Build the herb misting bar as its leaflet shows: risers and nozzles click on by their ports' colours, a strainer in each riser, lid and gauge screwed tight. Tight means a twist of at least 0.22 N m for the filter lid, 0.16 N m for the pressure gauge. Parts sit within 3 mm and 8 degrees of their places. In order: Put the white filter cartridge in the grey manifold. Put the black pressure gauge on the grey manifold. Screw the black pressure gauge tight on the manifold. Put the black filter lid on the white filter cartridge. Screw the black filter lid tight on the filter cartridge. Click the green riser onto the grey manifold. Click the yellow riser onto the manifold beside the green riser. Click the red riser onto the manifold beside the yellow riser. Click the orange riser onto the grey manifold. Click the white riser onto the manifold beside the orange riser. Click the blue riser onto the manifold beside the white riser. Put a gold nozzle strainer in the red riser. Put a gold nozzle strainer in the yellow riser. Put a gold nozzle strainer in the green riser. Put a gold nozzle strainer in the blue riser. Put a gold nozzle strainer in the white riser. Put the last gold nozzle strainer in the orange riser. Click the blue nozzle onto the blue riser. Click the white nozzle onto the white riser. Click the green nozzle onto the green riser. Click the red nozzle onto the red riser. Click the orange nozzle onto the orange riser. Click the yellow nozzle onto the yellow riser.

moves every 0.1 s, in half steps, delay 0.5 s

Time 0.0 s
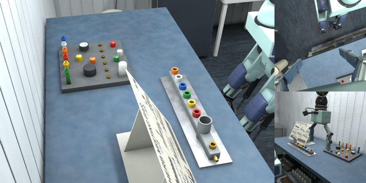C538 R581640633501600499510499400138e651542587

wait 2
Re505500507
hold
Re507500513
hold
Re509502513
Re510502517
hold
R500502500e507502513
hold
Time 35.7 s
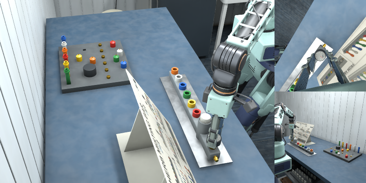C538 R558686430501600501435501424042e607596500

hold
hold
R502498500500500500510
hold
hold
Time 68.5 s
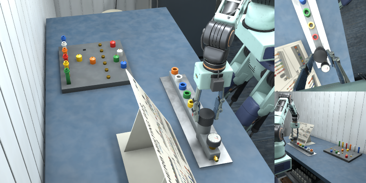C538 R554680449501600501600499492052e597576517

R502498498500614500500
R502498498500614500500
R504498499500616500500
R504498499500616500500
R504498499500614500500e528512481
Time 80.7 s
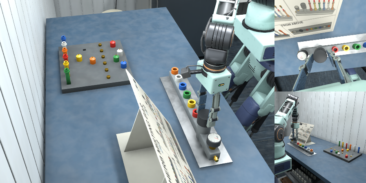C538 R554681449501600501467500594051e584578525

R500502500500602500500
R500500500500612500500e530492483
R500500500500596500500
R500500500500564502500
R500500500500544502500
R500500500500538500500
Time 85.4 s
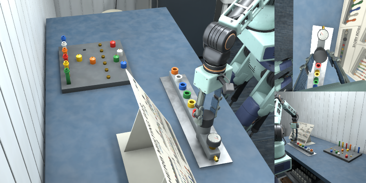C538 R554682449500600501415501447051e612580508

hold
hold
R500498498500502500500
hold
R500500500
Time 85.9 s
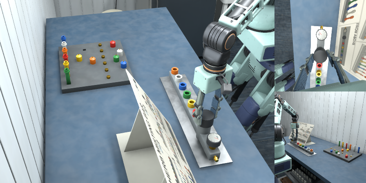C538 R554682449501600501413501450054e612581508

hold
hold
hold
R500486500
R500472500
R500460500
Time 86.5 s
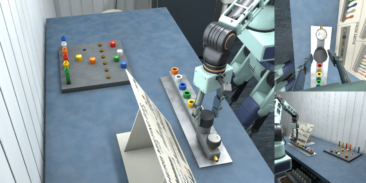C538 R554682449501600501413501451062e612581508

R500456500
R500464500
R500476500
R500488500
hold
hold
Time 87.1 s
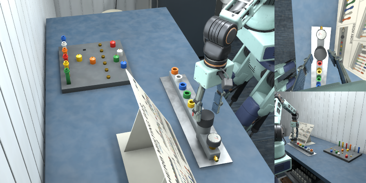C538 R554675449500600501413501451062e613578510

hold
B500498500
B500493500
B501487500
B502480500
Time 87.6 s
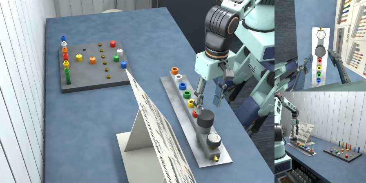C538 R554670449501600501413501451062e613577510

B502474500
B502470500
B502468499
B502467499
B502468500
B502471500
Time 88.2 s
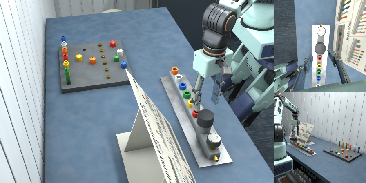C538 R552670457501600501413501451062e611577518

B502474500
B501480500
B501487500
B500494500
hold
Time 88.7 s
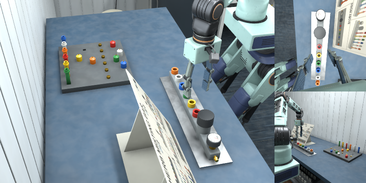C538 R548670473501600501413501451062e606577535

hold
hold
hold
R480502508499456504468
R456506518496410507500
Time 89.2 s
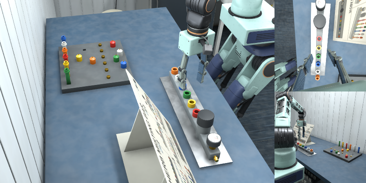C538 R545670481501600501413501451062e604577542

R427508530498398512500
R407510539497404516500
R396514543498408520500
R385514547501408525500
R385512547507410528500
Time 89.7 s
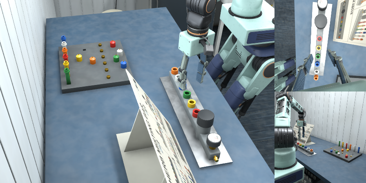C538 R543671482499600500426499432057e602575543

R383512548509414528500
R384514549511430529500
R382514550509448528500
R383514546502480523500
R383514548492510521500
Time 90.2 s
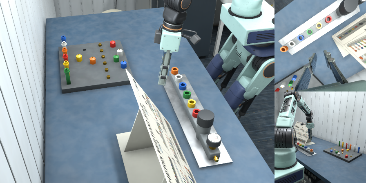C538 R515674493484598492509493401030e588573552

R385514547488524520500
R385512547486528518500
R385512547486528518500
R384514549486528518500
R396514541489524516500
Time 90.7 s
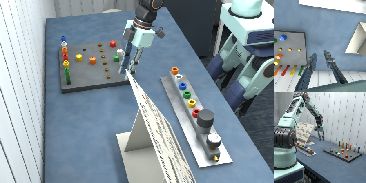C538 R480679507465592486549506413030e574577559

R413516530489520514500
R440520515494512509500
R467522504
R486516497
hold
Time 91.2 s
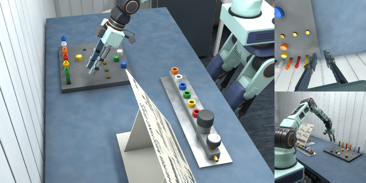C538 R449683520448584487526501403030e561589560

hold
hold
hold
hold
hold
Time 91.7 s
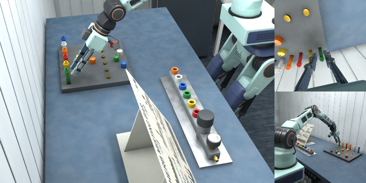C538 R440687522444582488521500402030e556598560

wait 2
R493510496
R485522495
R478530496
R478530496498500502500
R485524495
R489516496
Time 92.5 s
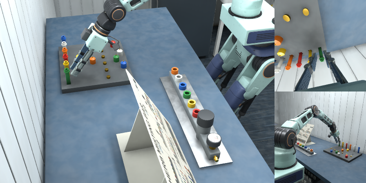C538 R439688522444582488521500402030e556599560

R494508499
hold
hold
R500500500500500500470
hold
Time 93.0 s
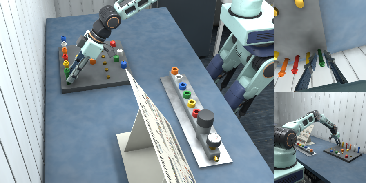C538 R434694521443581487520499402030e552608561

R500500500
hold
hold
hold
hold
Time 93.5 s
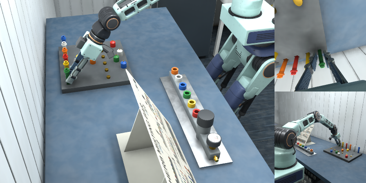C538 R434695521443581487520499402016e551608561

hold
R500478500
R506458499
R538452491500502500500e536444481
R573460482
R601472473502504500500
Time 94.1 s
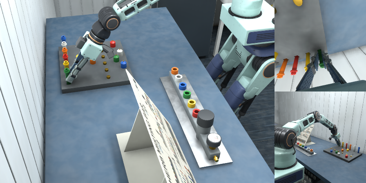C538 R434695521443581487520499402014e551608561

R616484472502506498500
R620492471502506498500
R622490471502506498500
R624490469
R624490469500504498500
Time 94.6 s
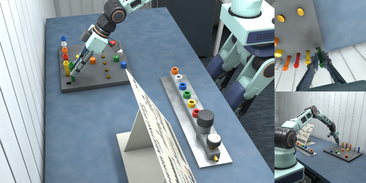C538 R445685518443581487520499402014e564592556

R622492469500506498500
R620492469502506500500
R620490469502506500500
R623490467
R623490467500506498500
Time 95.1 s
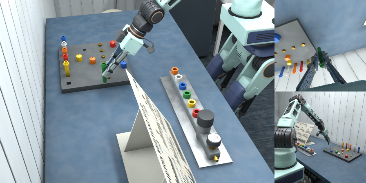C538 R478682510442581490516499401014e591577546

R622490469502506498500
R622490469502506500500
R620492471e607512503
R610496471500504500500
R590502477
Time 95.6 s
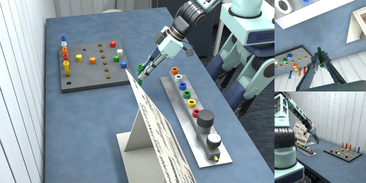C538 R512679502442581493511500401014e620573542

R552514486502502498500
R522526494
R505520497
hold
hold
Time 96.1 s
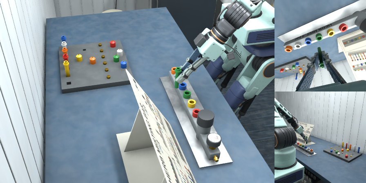C538 R543677494441581496507500400014e646575544

R500500500
hold
hold
hold
hold
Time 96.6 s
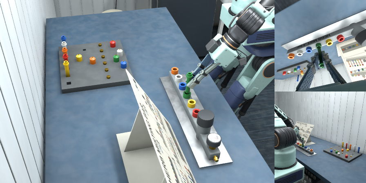C538 R548680493442581497506501400014e648577543

R500506500
R498512500
R498518500
R500520500
R500520500
R500520498
R500522498
R502526500
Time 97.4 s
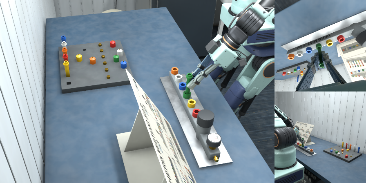C538 R548683493442581497506501400014e647578542

R500526500500500498500
R500526498
hold
hold
R500512498
